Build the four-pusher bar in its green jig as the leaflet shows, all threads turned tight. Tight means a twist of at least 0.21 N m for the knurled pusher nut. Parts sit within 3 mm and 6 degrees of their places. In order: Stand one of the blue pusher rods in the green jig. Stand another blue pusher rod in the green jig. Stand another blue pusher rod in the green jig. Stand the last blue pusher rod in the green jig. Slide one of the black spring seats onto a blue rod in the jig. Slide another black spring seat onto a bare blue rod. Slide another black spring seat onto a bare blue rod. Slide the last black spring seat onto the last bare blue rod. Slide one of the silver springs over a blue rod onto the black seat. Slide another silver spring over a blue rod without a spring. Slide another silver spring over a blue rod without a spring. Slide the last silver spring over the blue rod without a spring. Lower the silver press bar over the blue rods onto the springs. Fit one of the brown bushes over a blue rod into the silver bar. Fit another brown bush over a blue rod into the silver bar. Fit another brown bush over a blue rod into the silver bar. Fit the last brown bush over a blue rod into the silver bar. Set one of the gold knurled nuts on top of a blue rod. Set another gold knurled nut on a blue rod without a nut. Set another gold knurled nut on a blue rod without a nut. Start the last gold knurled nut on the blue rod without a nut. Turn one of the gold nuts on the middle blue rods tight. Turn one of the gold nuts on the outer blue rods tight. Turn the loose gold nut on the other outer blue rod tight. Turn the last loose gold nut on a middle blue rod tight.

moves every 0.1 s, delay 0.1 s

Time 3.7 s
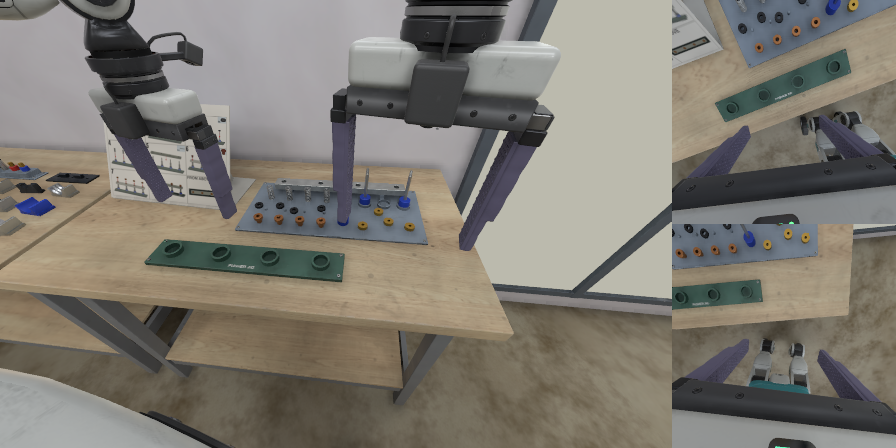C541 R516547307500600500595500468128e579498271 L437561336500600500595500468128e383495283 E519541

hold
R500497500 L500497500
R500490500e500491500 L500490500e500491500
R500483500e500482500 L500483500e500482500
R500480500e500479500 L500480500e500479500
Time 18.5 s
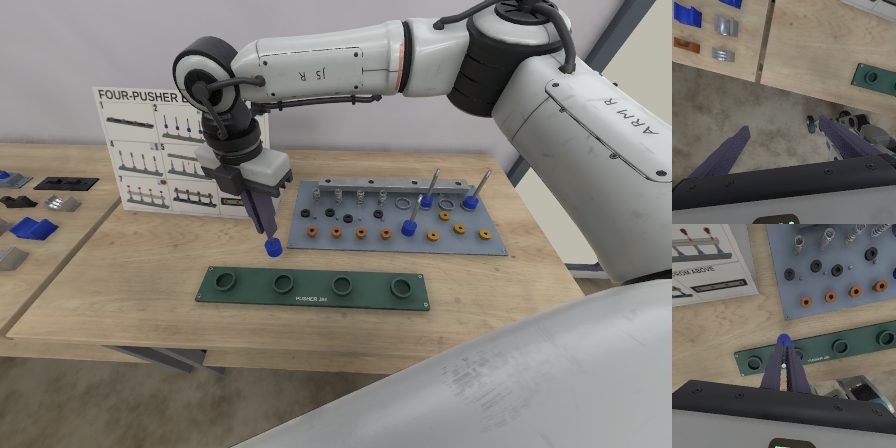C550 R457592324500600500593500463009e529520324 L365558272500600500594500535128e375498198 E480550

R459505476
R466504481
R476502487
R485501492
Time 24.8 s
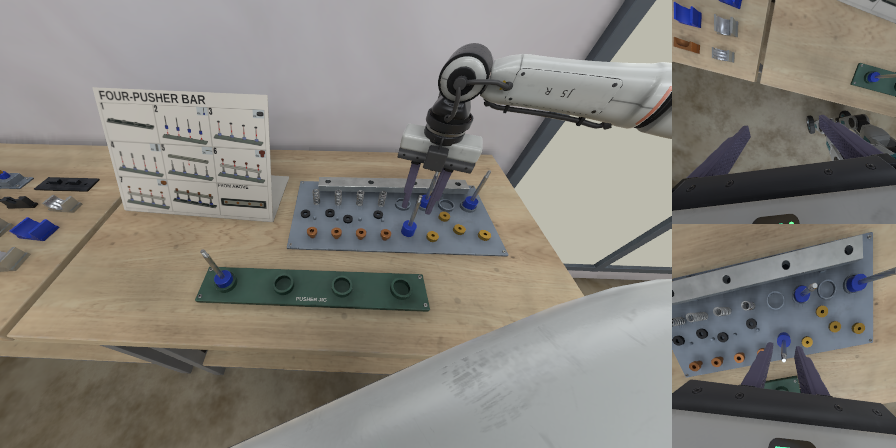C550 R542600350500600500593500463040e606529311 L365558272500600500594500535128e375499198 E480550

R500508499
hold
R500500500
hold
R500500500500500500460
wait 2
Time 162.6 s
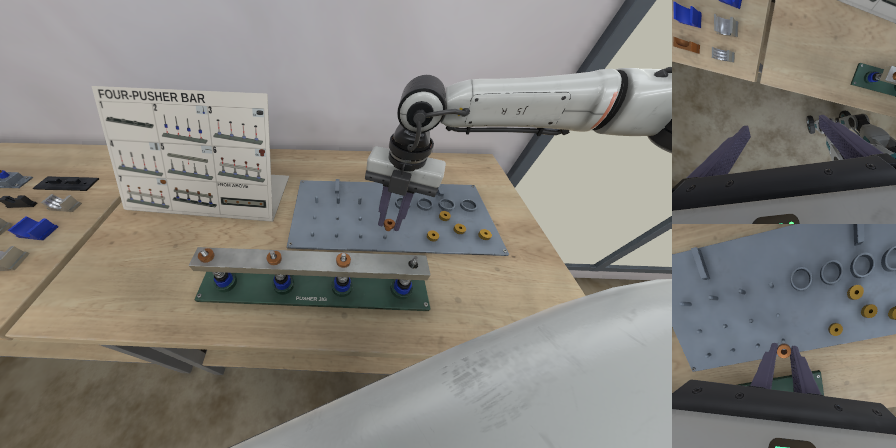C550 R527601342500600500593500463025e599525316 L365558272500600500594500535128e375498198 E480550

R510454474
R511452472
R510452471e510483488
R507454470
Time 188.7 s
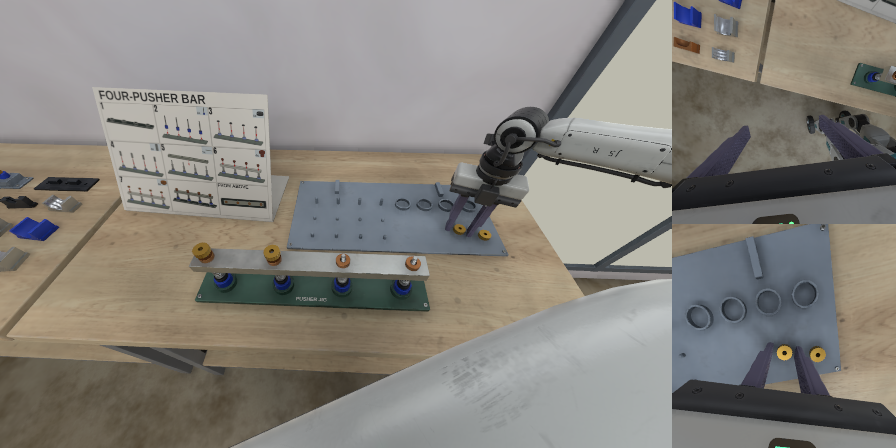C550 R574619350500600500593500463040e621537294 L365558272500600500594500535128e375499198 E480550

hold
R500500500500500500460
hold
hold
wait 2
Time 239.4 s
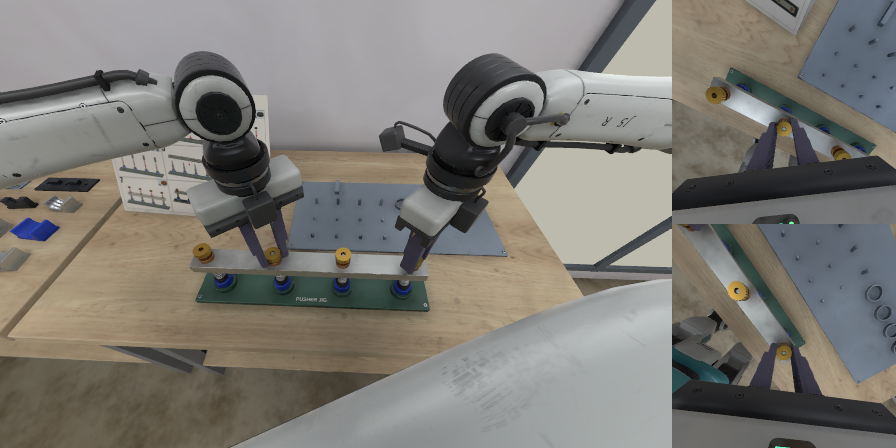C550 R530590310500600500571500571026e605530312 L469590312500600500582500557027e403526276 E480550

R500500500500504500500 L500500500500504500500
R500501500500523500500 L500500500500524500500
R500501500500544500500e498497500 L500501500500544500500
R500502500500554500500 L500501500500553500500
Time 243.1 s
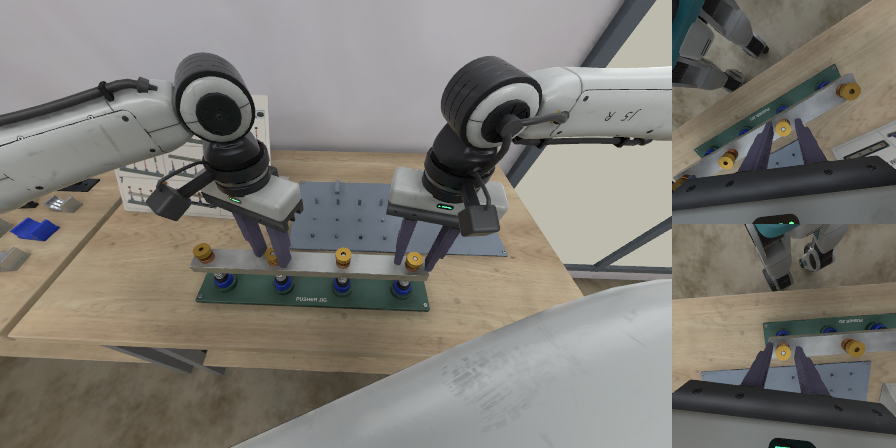C550 R530591310500600500403500525040e605526311 L469591312500600500409500542040e403533277 E480550

R499469500500494500500 L499471500500495500500e501480499
R496461500500483500500e494482501 L497462500500486500500e501476499
R494459500500472500500 L494460500500476500500e501469496
R491464501500460500500 L491464500500464500500e498465492
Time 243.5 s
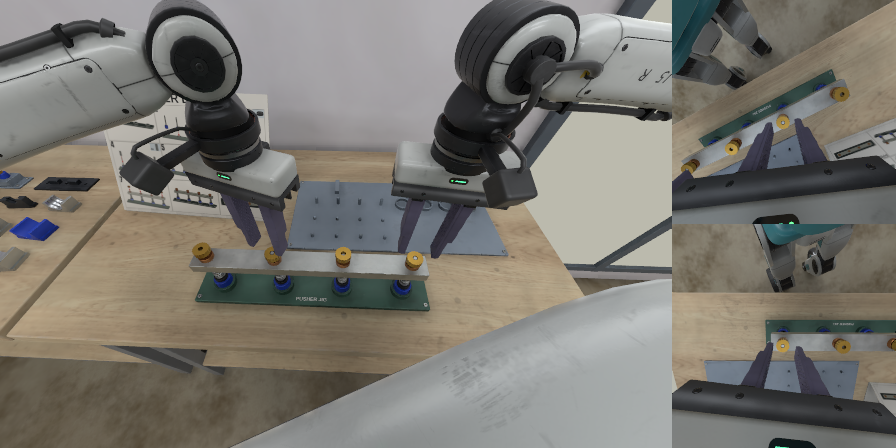C550 R529577310500600500400500507040e603519312 L468577312500600500404500527040e403522276 E480550

R489473500500451500500 L490470500500455500500e496473491
R488482501500447500500 L489478501500451500500e496481492
R488489501500446500500 L489486501500449500500e495485492
R488494501500446500500 L489492501500448500500e494489492
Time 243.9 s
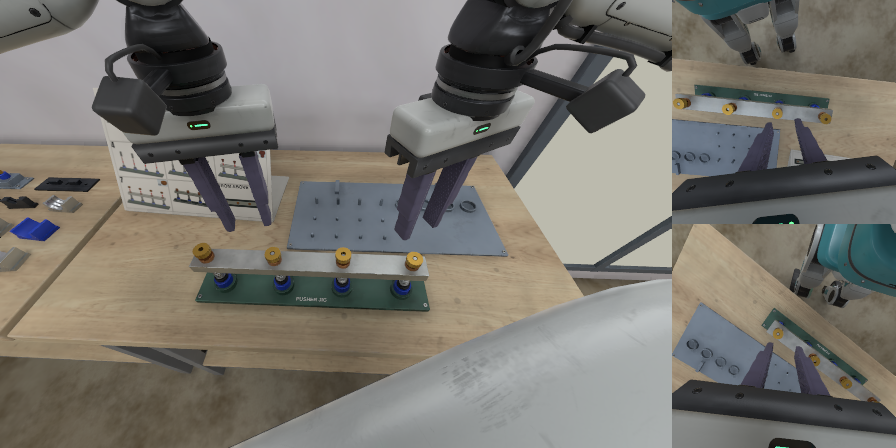C550 R524566310500600500422500437040e596516316 L463565312500600500408500460040e401512272 E480550

R488498500500446500500 L489495501500449500500e494490492
R488501500500446500500 L488497501500449500500e494491492
R488503501500446500500 L489499500500449500500e494492492
R488505501500446500500e489501506 L489502500500449500500e493493492
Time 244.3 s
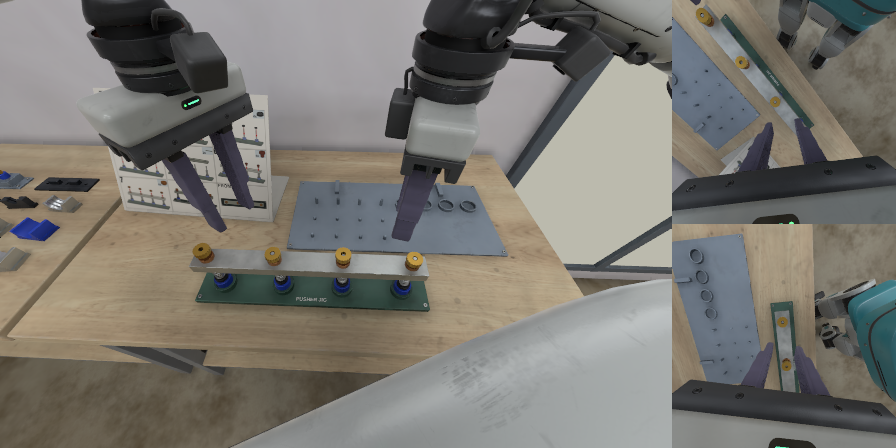C550 R519565310500600500493500400040e590519320 L458563312500600500464500407040e398508268 E480550

R488506501500446500500e490499505 L489503500500448500500e493494492
R488506501500446500500e488504506 L489504501500448500500e494494492
R488507500500446500500e488507507 L488505501500449500500e494494492
R488508500500446500500e490501505 L489506501500449500500e494495492
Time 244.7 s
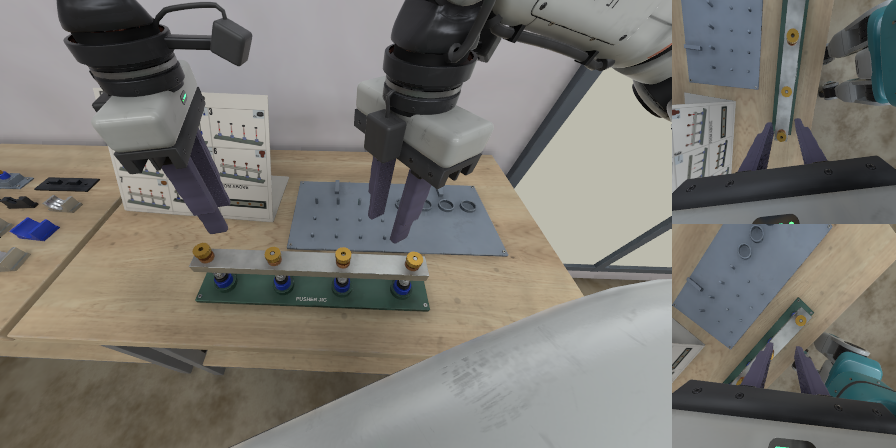C550 R513567311500600500569500427040e584519323 L453565312500600500541500409040e395505264 E480550

R488509500500446500500e490502504 L489506500500449500500e494495492
R488508500500446500500e489507506 L489506500500449500500e494495492
R489508501500446500500e488510506 L489507501500449500500e493499494
R489509501500445500500e490503504 L489508501500449500500
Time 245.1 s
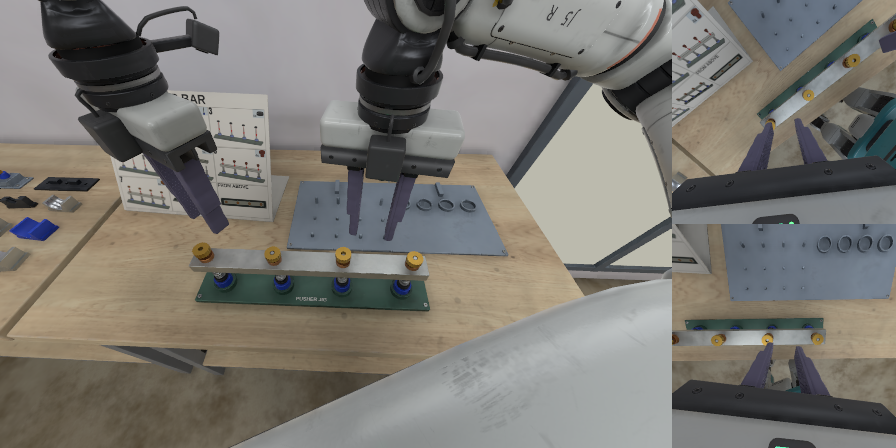C550 R508571311500600500600500501040e579522325 L448567313500600500593500464040e393504261 E480550

R488510501500446500500e490500503 L488508500500449500500
R488509500500447500500e489504504 L489508500500449500500
R488510500500448500500 L489509500500449500500
R490510501500454500500 L489510501500450500500
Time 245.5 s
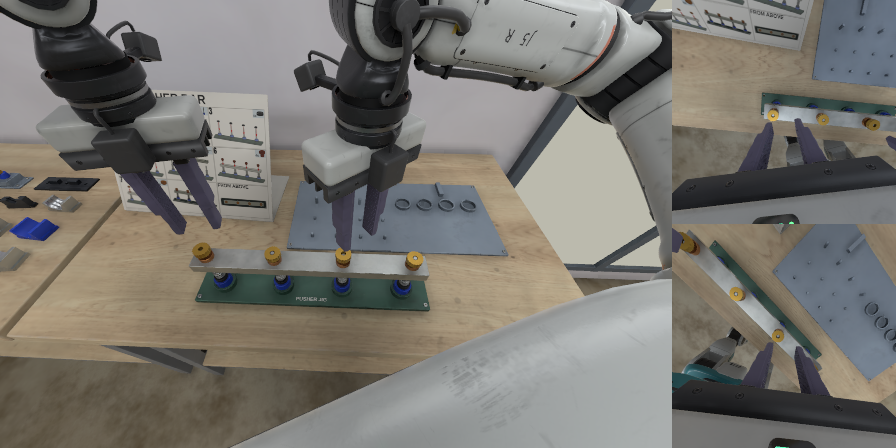C550 R503575311500600500567500574040e574524327 L443571313500600500592500540040e391503258 E480550

R492510501500463500500 L489511501501452500500
R495509500500474501500 L491512501501458500500e497497495
R497507500500483501500 L493512500500466500500e498497496
R498504500500491500500 L496512500500477500500e498500498
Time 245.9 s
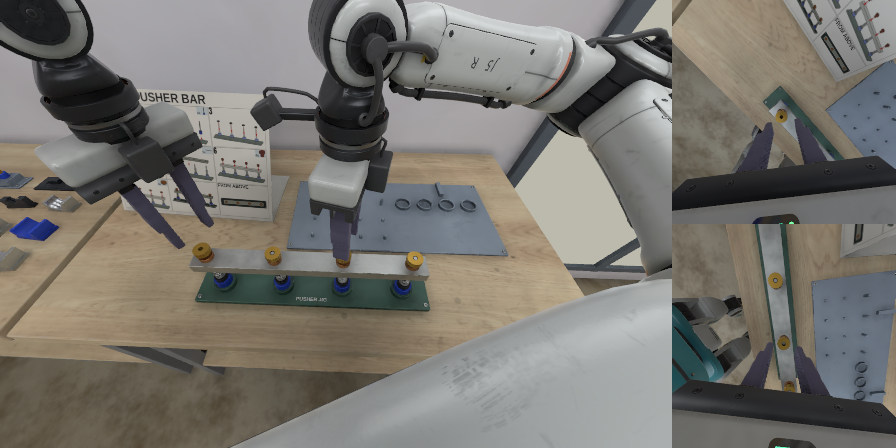C550 R500579311500600500523500597040e572528328 L439576313500600500546500589040e390502257 E480550

R499502500 L497512500500486500500e498502500
L498508500
hold
L501500500500500500500
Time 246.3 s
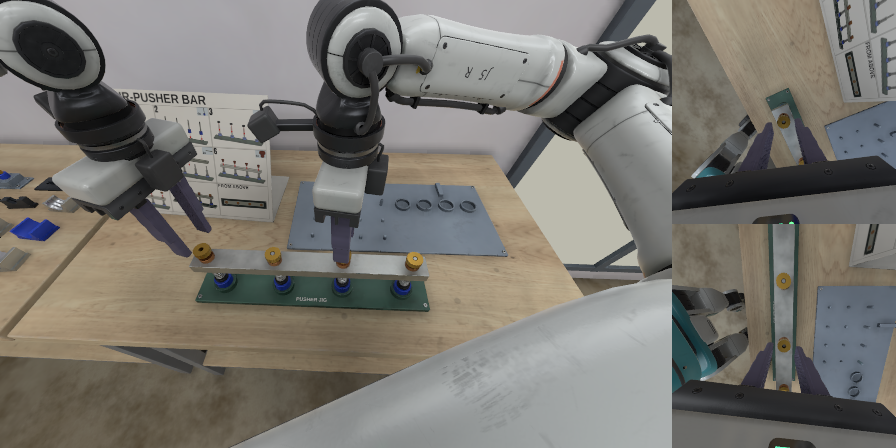C550 R500581311500600500518500598040e571528328 L438581313500600500529500596040e389503257 E480550

L500499500
hold
hold
hold
R500511500 L500511500500497500500
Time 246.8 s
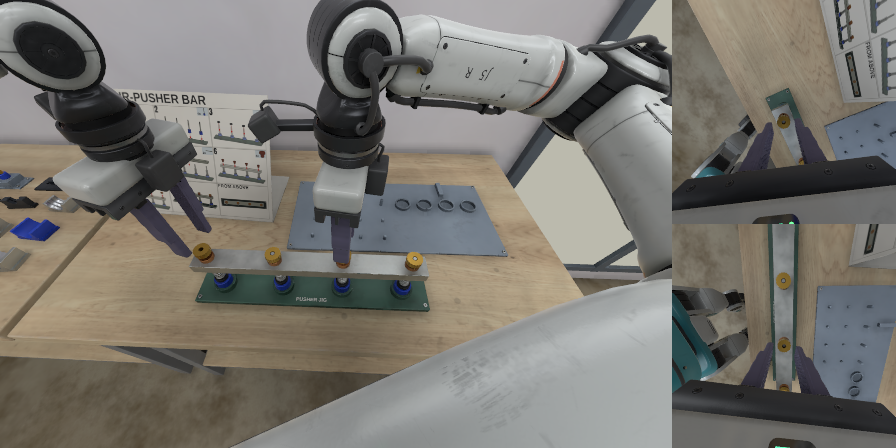C550 R500581311500600500518500598040e571528328 L438580313500600500529500596040e389503257 E480550

R499521500 L500522500500493500500
R499521500500499500500 L499522500500493500500
R499515500 L499515500500495499500
R500508500 L500507499
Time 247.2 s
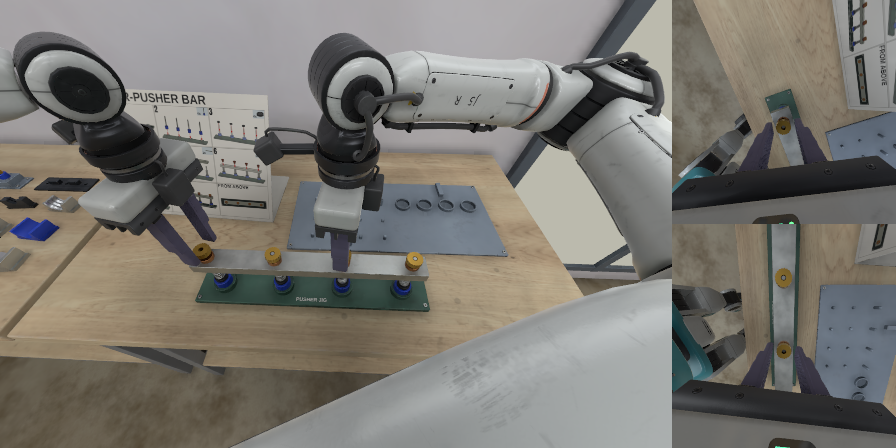C550 R499589311500600500518500598040e571533328 L438589313500600500520500598040e388506258 E480550

hold
L500500500
hold
R500500500500500500473 L500500500500500500472
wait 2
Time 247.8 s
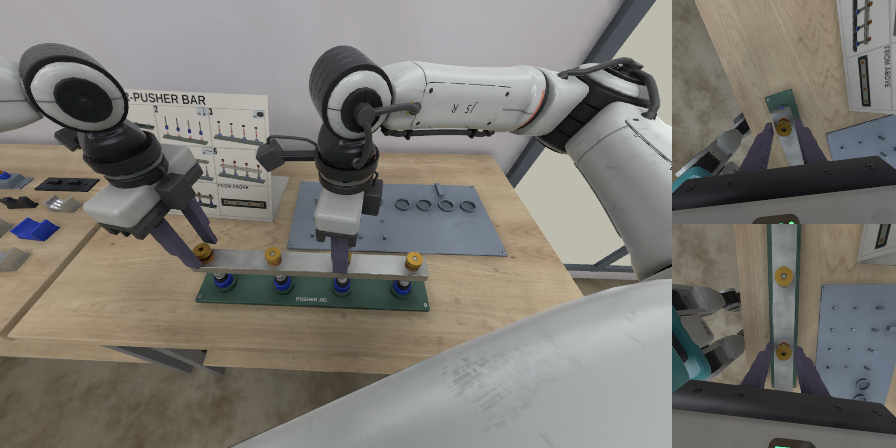C550 R499589311500600500518500598040e572533328 L438589313500600500520500598040e388507258 E480550

hold
hold
hold
R500500500500504500500 L500500500500504500500
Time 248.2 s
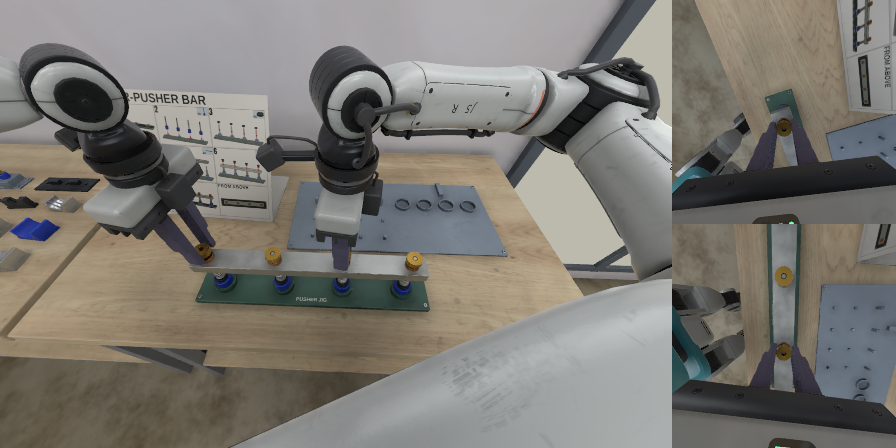C550 R499589311500600500518500598027e572533328 L438589313500600500520500598027e388506258 E480550

R500500500500523500500 L500501500500523500500e500501500
R500501500500543500500 L500501500500543500500
R500501500500552500500e500494499 L500501500500552501500
R500501500500554500500 L500501500500554500500e497508501
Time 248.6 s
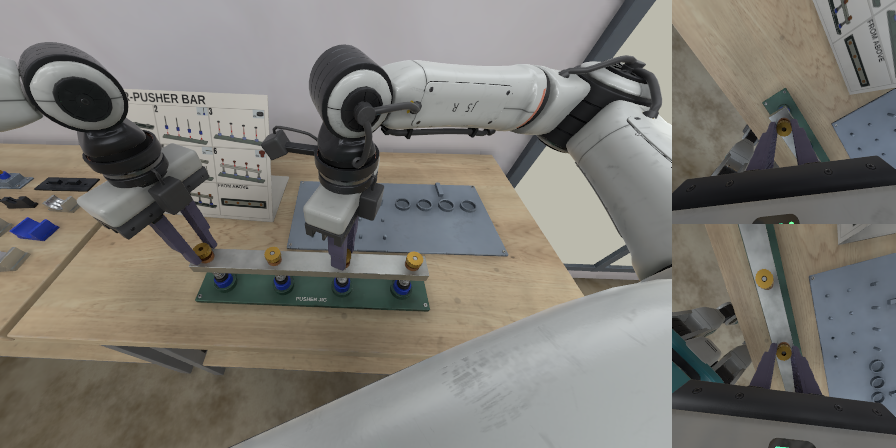C550 R499589311500600500558500581027e572531328 L438589313500600500560500580027e388509258 E480550

R500501500500555500500 L500501500500555500500
R500501500500555500500 L500501500500555500500
R500501499500554500500 L499501500500554501500e498507501
R500501500500554500500 L499501500500554500500
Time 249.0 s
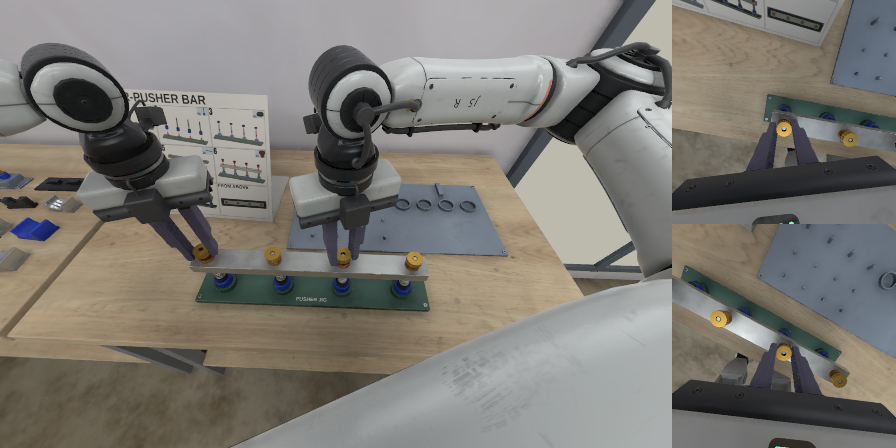C550 R499589311500600500599500512027e572529328 L438589313500600500600500510027e386512259 E480550

R500501500500555500500 L499501500500554501500
R500501500500555500500 L499501500500554501500e499505501
R500501500500554501500 L499502500500555501500
R499501500500554501500 L499502500500555501500
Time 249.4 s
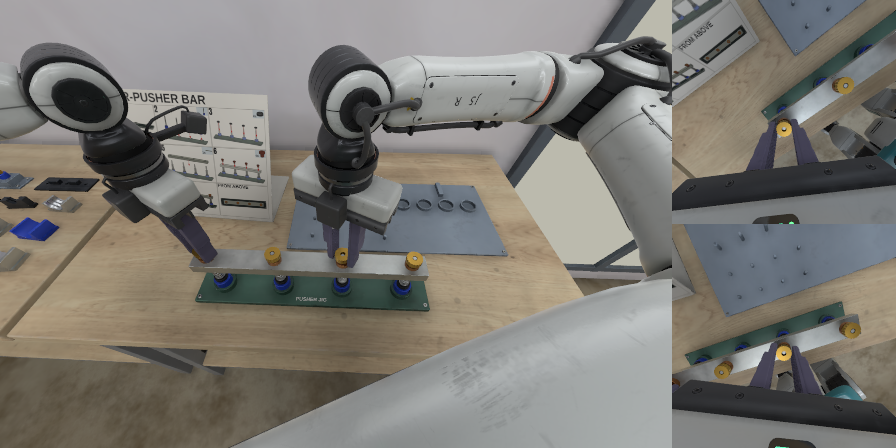C550 R499589311500600500576500435027e572528328 L438589313500600500575500433027e385515259 E480550

R499501500500554500500 L499502500500554501500e499506501
R499501500500554500500 L499502501500554500500
R499501500500555500500 L499502501500554500500
R499501500500555500500e501494499 L499502500500554501500e498505500
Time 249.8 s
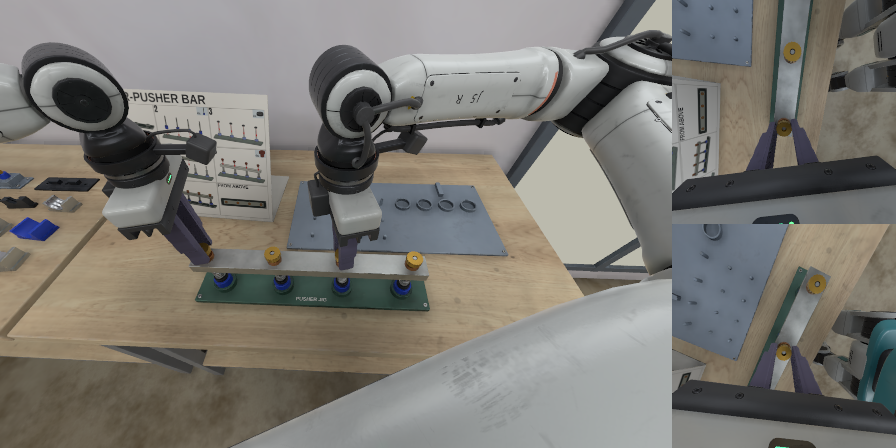C550 R499589311500600500504500400027e572527328 L438589313500600500501500400027e385518260 E480550

R499501500500554501500 L499502500500555501500
R499501500500554501500 L499501501500555500500e499504500
R499501501500555500500 L498501501500554500500
R499501501500555500500 L499502501500554500500
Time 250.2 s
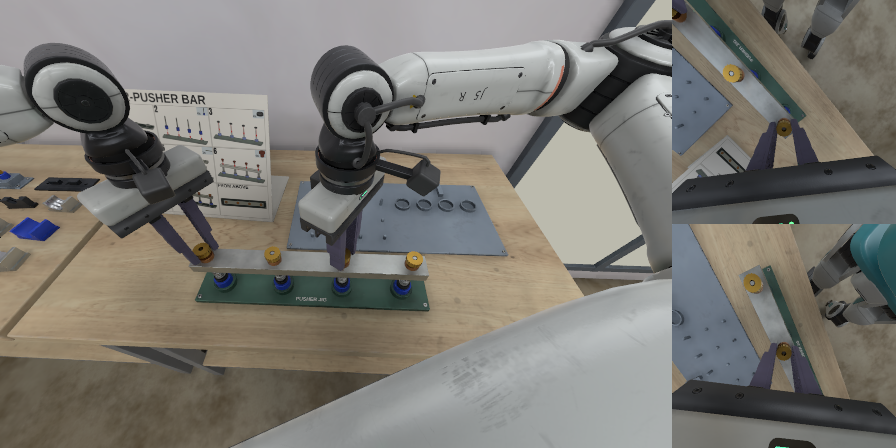C550 R499589311500600500429500430027e573524327 L438589313500600500427500432027e384520260 E480550

R499501500500554500500 L499502501500554500500e499503500
R499501501500554500500 L499502501500554501500
R500501501500554500500e500491498 L499502501501555501500
R500501501500551500500 L499502501501551500500
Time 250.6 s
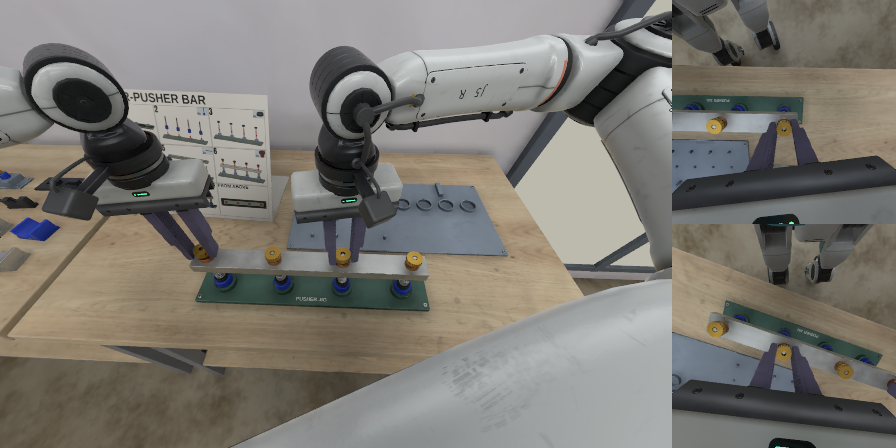C550 R499589311500600500400500505027e573522327 L438589313500600500400500507027e384522260 E480550

R500501500500532500500 L499501501500531500500
R500501501500511500500 L500501501500511501500
hold
hold
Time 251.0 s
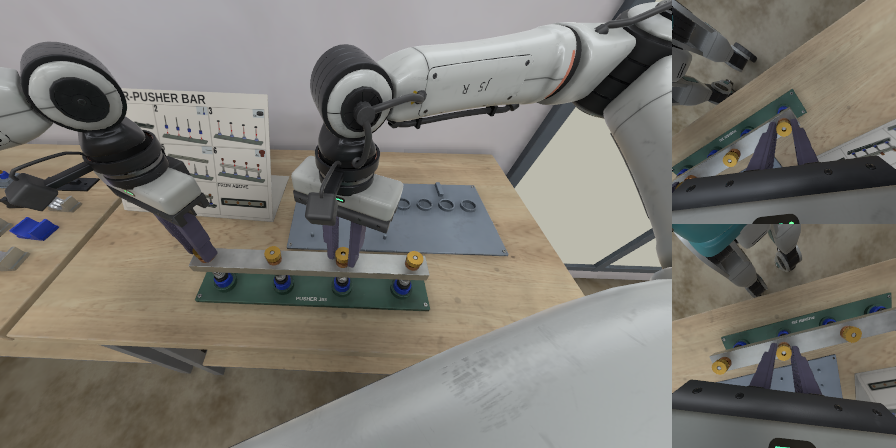C550 R499589311500600500410500543027e573520326 L438589313500600500411500545027e384523260 E480550

R500501500500500500510 L499501501500499500510
R500500500500496500508 L499500501500496500508
R500500500500477500500 L499500501500477500500e500495499
R500500500500456500500 L500500501500456501500
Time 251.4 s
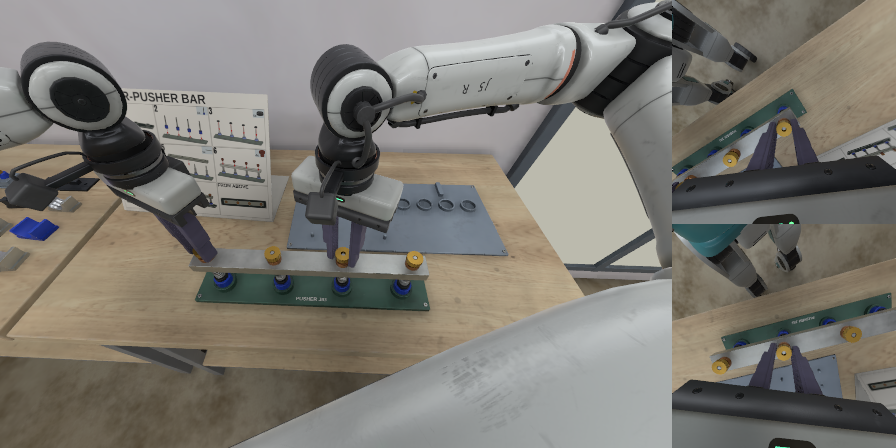C550 R499589311500600500407500536037e573521326 L438589313501600500408501539027e384522260 E480550

R500500500500447500500 L500500501500448501500
R500500501500446500500 L500500500501447500500e500495499
R500500500500446500500 L500500500501446500500
R499500500500446500500 L500500499500446500500e501493499
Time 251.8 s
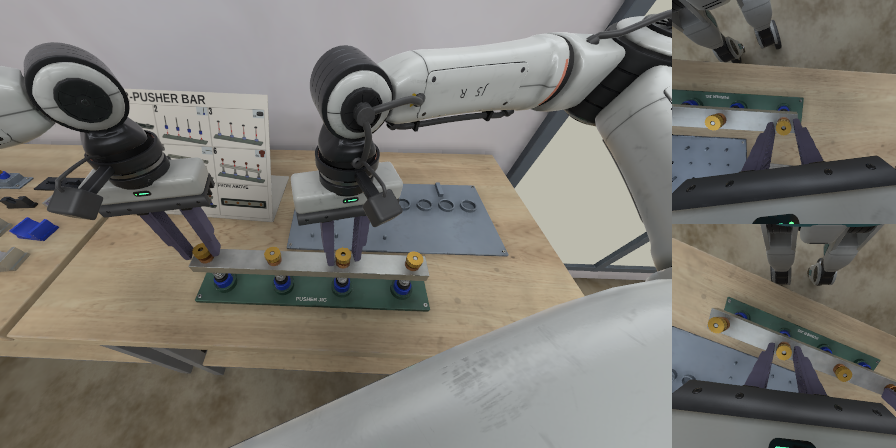C550 R499589311500600500409500459035e573524327 L438589313500600500407500462035e384521260 E480550

R500500500500446500500 L500500500500446500500
R500500500500446500500 L500500501500446500500
R500500500500445500500e501503500 L500500500500447500500e500495499
R500500500500445500500 L500500500500447500500
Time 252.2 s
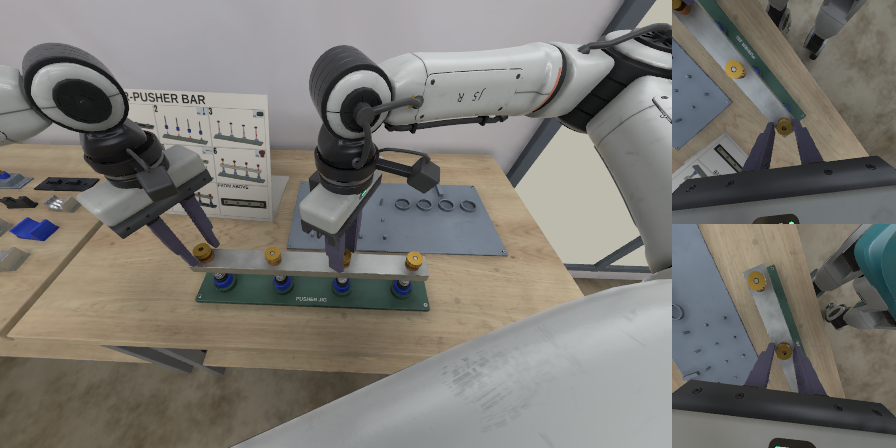C550 R499589311500600500468500405035e572526327 L438589313500600500465500406035e385518259 E480550

R500500500500446500500 L500500500500446500500e501493499
R500500500499446500500 L500500500500446500500
R500500500500446500500 L500500500500447500500
R500500500500446500500 L500500499500447500500e501492498
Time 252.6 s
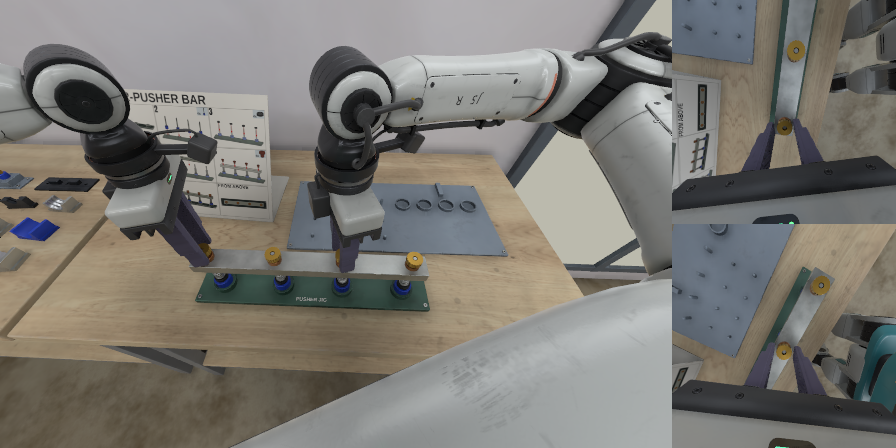C550 R499589311500600500548500412035e572528328 L438589313500600500544500410035e385516259 E480550

R500500500500446500500 L500500500500446500500
R500500500500446500500e499501500 L501500500501446500500
R500500500500445500500 L501500500500447500500
R500500500500445500500 L500500500500447499500e502492499
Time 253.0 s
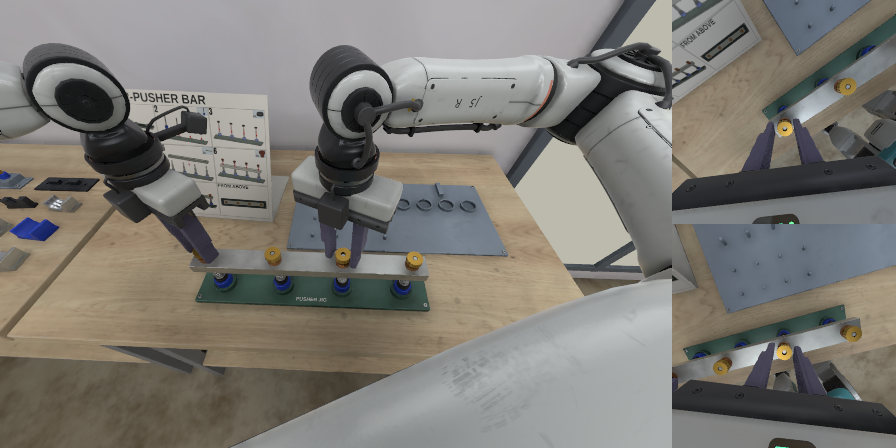C550 R499589311500600500597500476035e572530328 L438589313499600500596501471035e386513259 E480550

R500500500500446500500 L500500500500446499500
R500501500500446500500 L500500500500446500500
R500501500500446500500 L500500500500447500500e503492499
R500500500500450500500 L500500500500450500500
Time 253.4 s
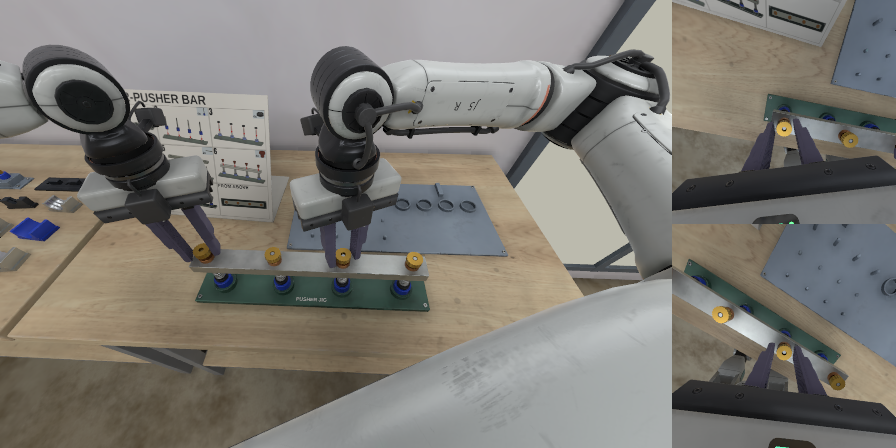C550 R499589311500600500583500556035e572532328 L438589313500600500587500550035e387510258 E480550

R500500500500469500500 L500500500500469500500
R500500500500489500500 L500500500500489500500
hold
hold
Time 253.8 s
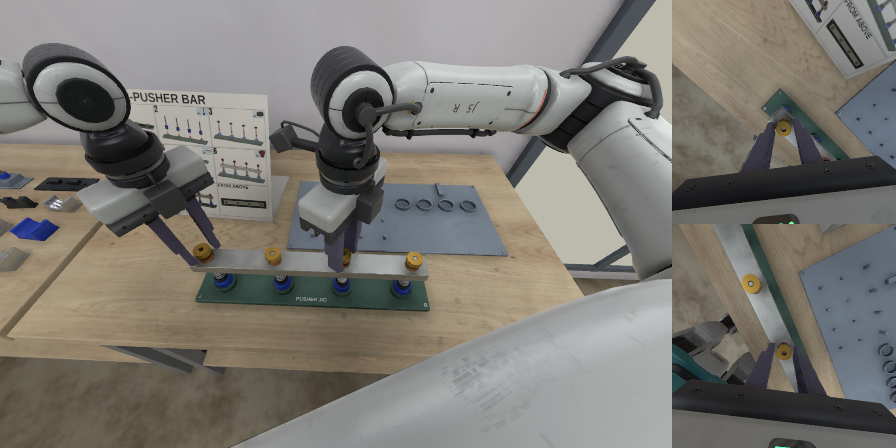C550 R499589311500600500556500583035e572533328 L438589313500600500562500579035e388509258 E480550

R500500500500500500478 L500500500500501500478
hold
hold
hold
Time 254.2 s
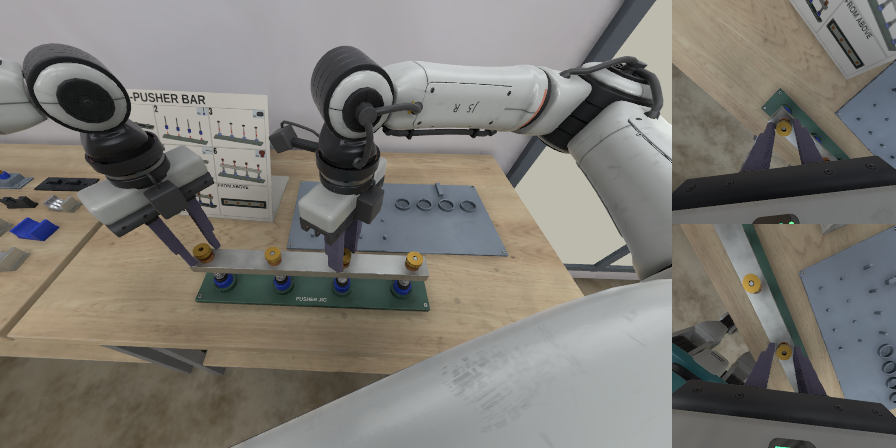C550 R499589311500600500556500583035e572533328 L438589313500600500562500578034e388509258 E480550

hold
hold
R500500500500504500500 L500500500500504500500
R500500500500523500500 L500500500500522500500
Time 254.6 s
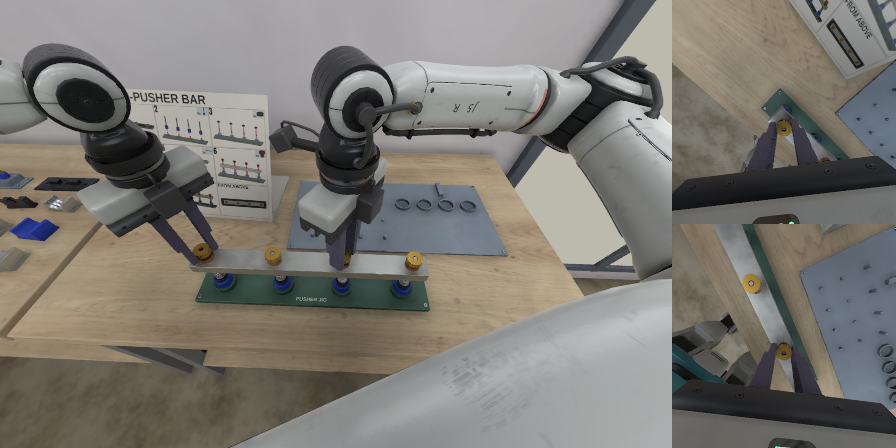C550 R499589311500600500557500582027e572533328 L438589313500600500563500578027e388509258 E480550

R500501500500543500500e500494500 L500501500500542500500e498505500
R500501500500551499500 L500501500500552500500
R500501500500553500500 L500501500500553500500
R500501500500554500500 L499501500500553500500e498507501
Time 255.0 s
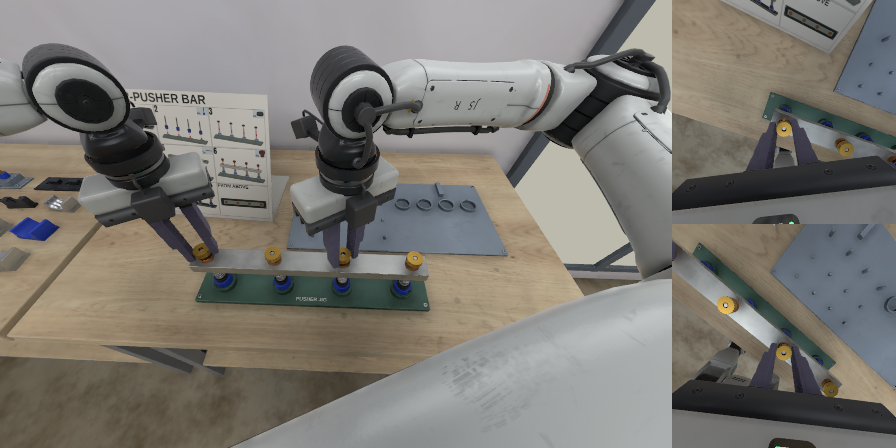C550 R499589311500600500594500533027e572531328 L438589313500600500597500525027e386512259 E480550

R500501500500553500500 L499501500500553500500
R500501500500553500500 L500501500500554501500
R500501500500553500500 L499501500500554501500e499505501
R500501500500554500500 L499501500500553501500
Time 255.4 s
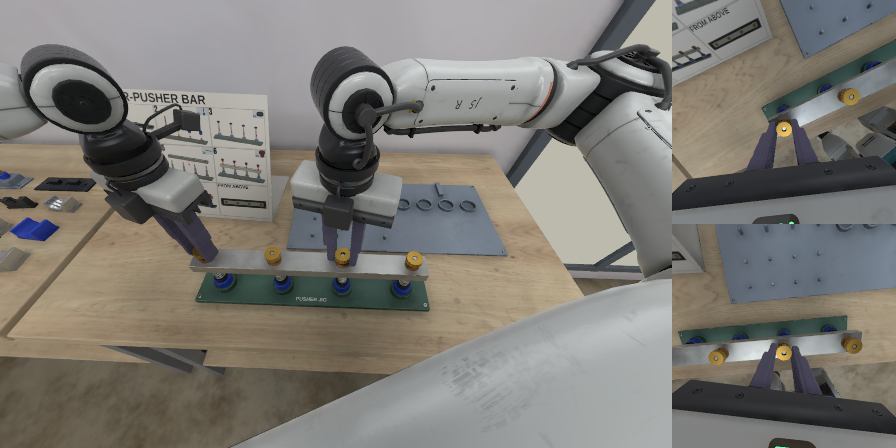C550 R499589311500600500589500454027e572529328 L438589313500600500585500447027e385515259 E480550

R500501500500554500500e499493499 L499501500500553501500
R500501500499553500500 L499501500500553501500
R500501500499553500500 L499501501500553500500e499505501
R499501500500553500500 L499501501500554500500
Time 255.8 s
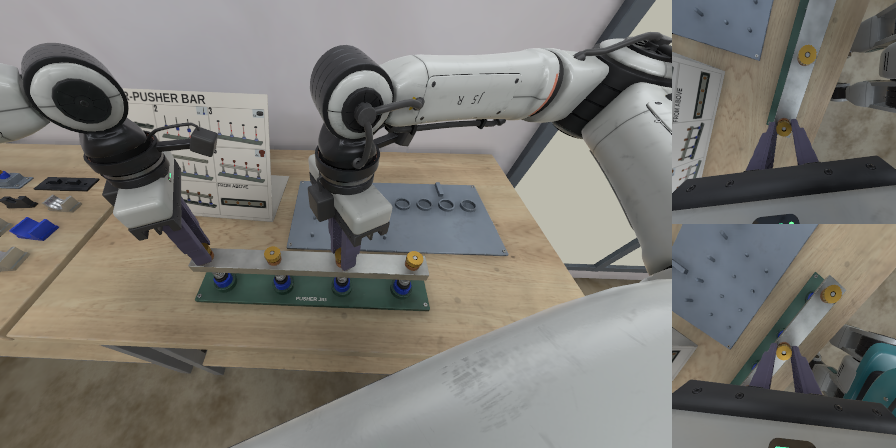C550 R499589311500600500528500404027e573527327 L438589313500600500520500402027e385517259 E480550

R499501500500553500500 L499501500500554501500
R500501500500554500500 L499501500500553501500e499503500
R500501500500554500500 L499501501500553500500
R499501500500553500500 L499501501500553500500
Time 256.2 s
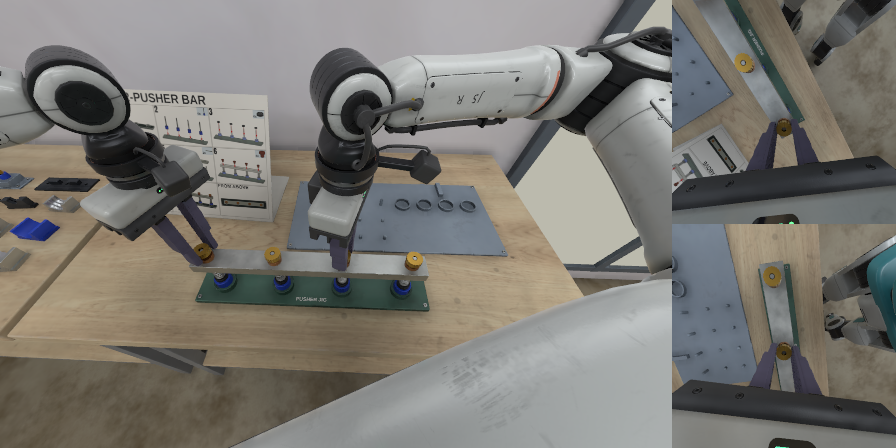C550 R499590311500600500449500414027e572526327 L438590313500600500443500418027e385520260 E480550

R499501500500553500500e500494499 L499501501500553500500e499504500
R500501500500554500500 L499501500500554500500
R500501500500554500500 L499501500500554500500
R499501500500553500500 L500501501500553501500e500503501
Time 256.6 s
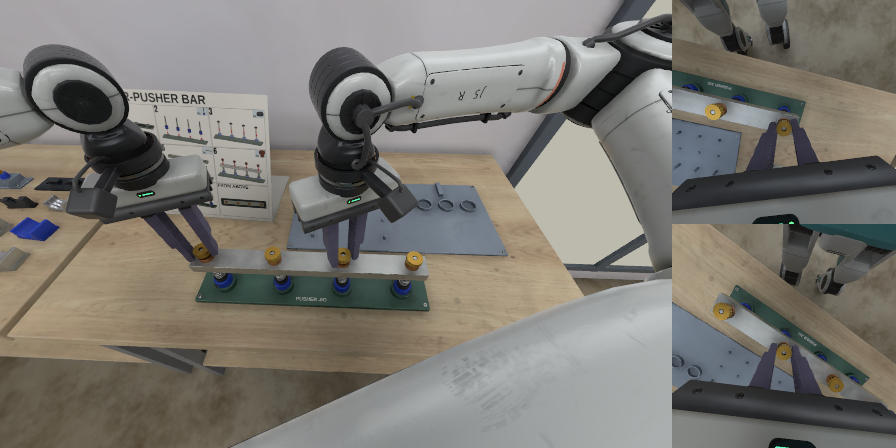C550 R499589311500600500402500478027e572523327 L438589313500600500401500486027e384522260 E480550

R499501500500549500500 L500501501500549501500
R500501500500531500500 L499501501500531500500
L499501500500511500500
hold
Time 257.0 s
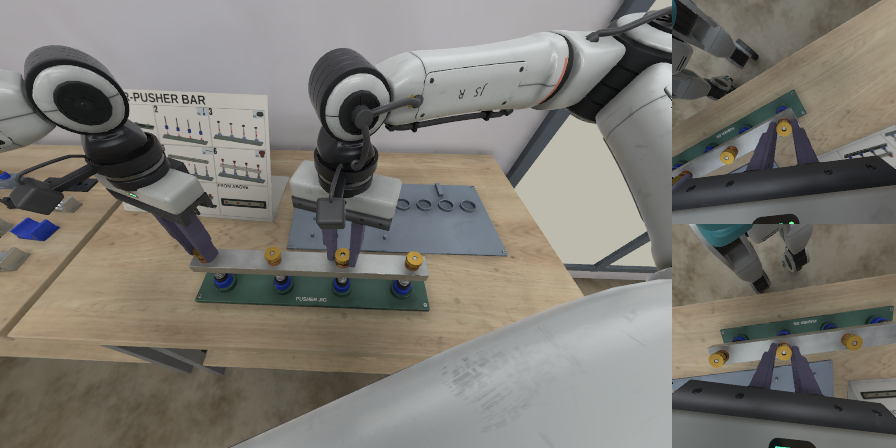C550 R499590311500600500406500535027e572522327 L438589313501600500409501542027e384523260 E480550

hold
R500500501500500500510 L500501501500500501510
R500500501500496500508 L500500501500496501508
R500500500500477500500 L499500501500477500500
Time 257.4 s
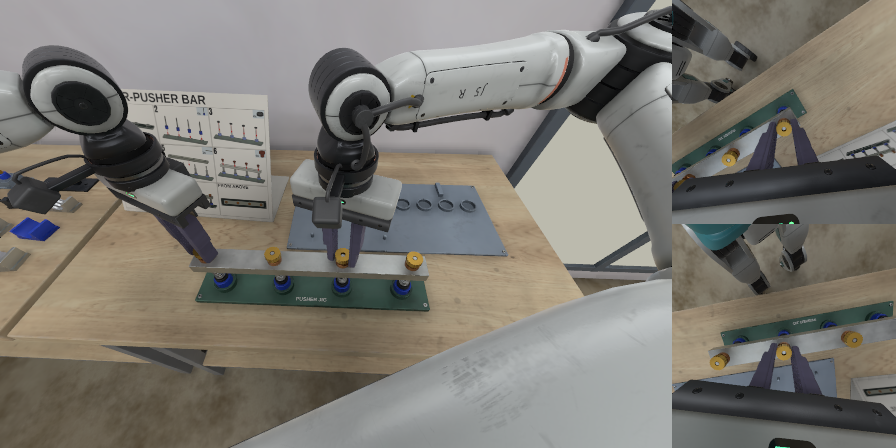C550 R499590311500600500406500535027e572522327 L438589313500600500409500542027e384523260 E480550

R500500500500457500500e501502500 L499500501500457500500e500494499
R499500500500448500500 L500500500500448500500
R500499500500447500500 L501499500500447500500
R500500500499447500500 L500500500500447500500e501495500
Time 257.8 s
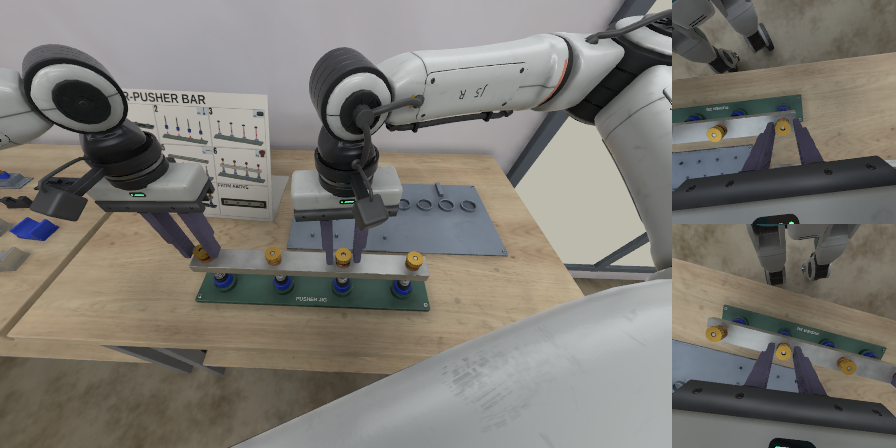C550 R499589311500600500404501472035e572524327 L438589313501600500402501480035e384522260 E480550

R500500501499446500500 L500500500500446500500
R500500500500446501500 L500500500500446500500e502493500
R500500500500447501500 L500500500500447500500
R500500500500447500500e498501500 L500500499500447500500
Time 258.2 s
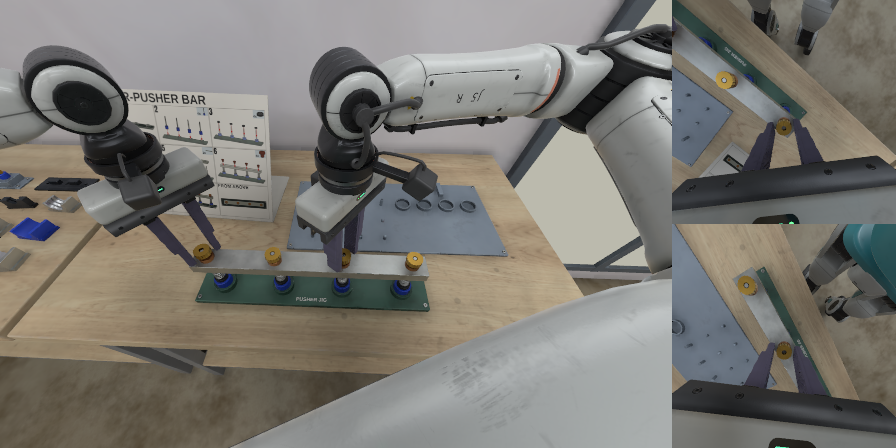C550 R499589311500600500455500411035e573527327 L438589313500600500448500415035e385519259 E480550

R500500500500447500500 L500500500500447500500
R500500500500446500500 L500500500500447500500e502493500
R500500500500446500500 L500500500500446500500
R500500500500447500500 L500500500500446500500
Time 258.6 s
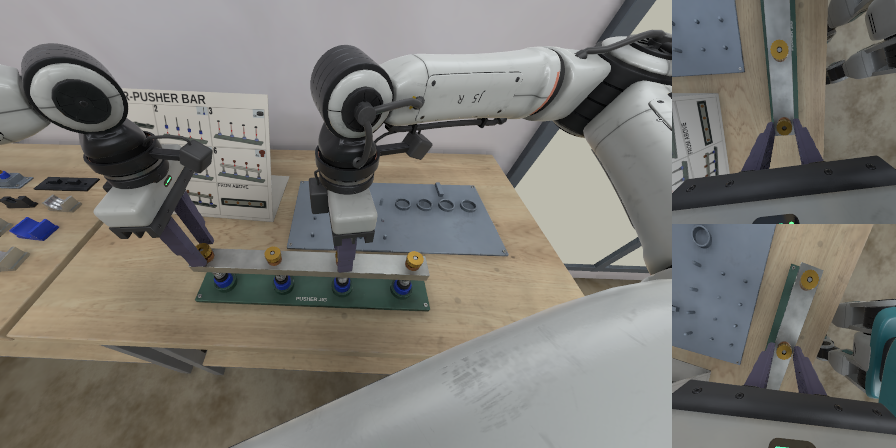C550 R499589311500600500534500406035e572528327 L438589313500600500526500403035e385517259 E480550

R500500500500447500500 L500500500500447500500e502493500
R500501500500446500500 L500500500500447500500
R500500500500446500500 L500500500500447500500e502492499
R500500500500447500500 L500500500500447499500
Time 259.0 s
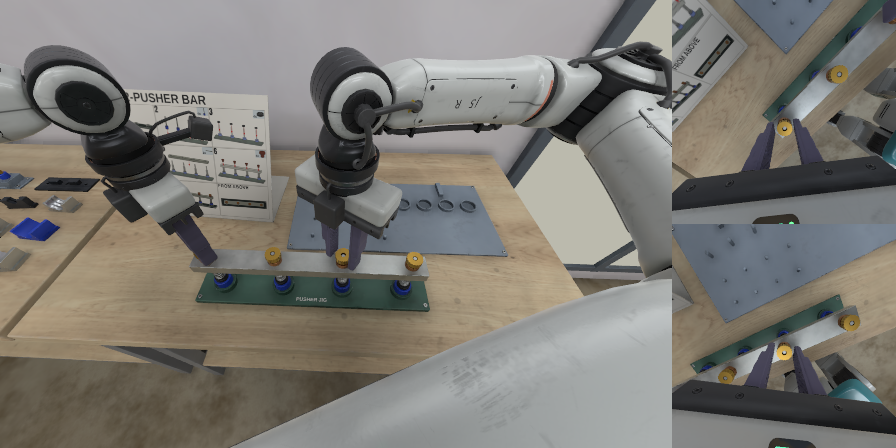C550 R499590311500600500592500460035e572530328 L438590313500600500588500453035e386514259 E480550

R500500500500447500500 L501500500500447499500
R500500500500447500500e499501500 L500500500500446500500e503493500
R500500500500447500500 L500500500500446500500
R500500500500446500500 L500500500500447500500e503491499
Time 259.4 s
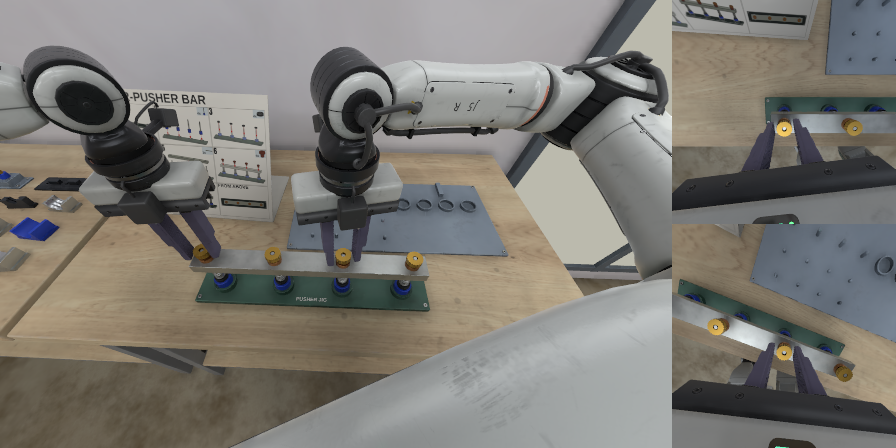C550 R499589311500600500592500539035e572531328 L438589313500600500595500532035e387511259 E480550

R500500500500450500500 L500500500500451500500
R500500500500469500500 L500500500500469500500
hold
hold
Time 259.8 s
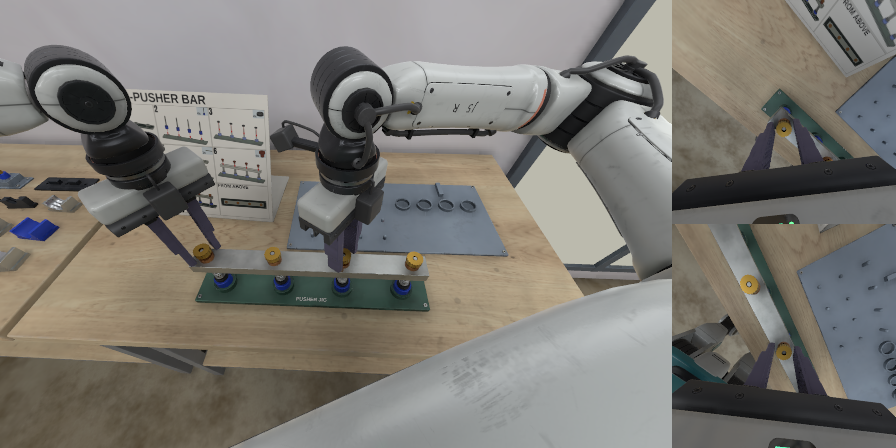C550 R499589311500600500555500583035e572533328 L438589313500600500562500578035e388509258 E480550

hold
R500500500500500500478 L500500500500500500478
hold
hold
hold
